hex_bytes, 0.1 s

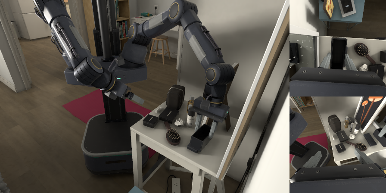R -60 378 658, 55 68 48, 66 0 -75, 110. L 215 463 533, -10 99 -9, -76 -2 65, 44. Camera 1190, -1 50 86, 100 1 0

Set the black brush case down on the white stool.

8008008008008008000007DA79887780879A7E7B0E
